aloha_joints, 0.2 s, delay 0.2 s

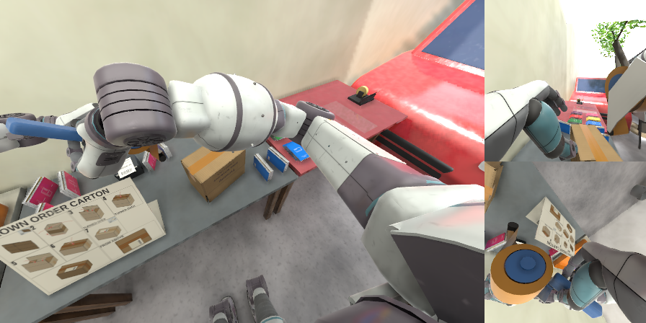R joints 78 16 -67 134 46 -73 -90, 458 248 522, 76 65 -8, -46 44 -77, 16, tips 22 38 153, 30 76 154, 6 73 151. L joints 106 66 -117 90 5 53 109, 646 270 385, -20 -75 -63, -63 59 -50, 70, tips 21 -13 154, 30 -103 154, 6 -103 155. Torso joints 556. Base. Head -14 52. Camera 119 -19 769, 60 -15 -78, -25 -97 0
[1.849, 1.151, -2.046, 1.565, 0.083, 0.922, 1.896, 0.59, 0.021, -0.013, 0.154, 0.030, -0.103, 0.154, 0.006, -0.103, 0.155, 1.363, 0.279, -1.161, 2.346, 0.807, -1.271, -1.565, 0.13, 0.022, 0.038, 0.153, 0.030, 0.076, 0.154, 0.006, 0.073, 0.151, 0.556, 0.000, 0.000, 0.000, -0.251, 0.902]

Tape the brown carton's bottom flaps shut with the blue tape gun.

[1.846, 1.149, -2.046, 1.563, 0.085, 0.923, 1.894, 0.59, 0.021, -0.012, 0.153, 0.030, -0.103, 0.154, 0.006, -0.103, 0.155, 1.368, 0.277, -1.164, 2.344, 0.808, -1.275, -1.568, 0.01, 0.012, 0.064, 0.144, 0.030, 0.060, 0.149, 0.007, 0.062, 0.146, 0.556, 0.009, -0.002, 0.066, -0.253, 0.902]
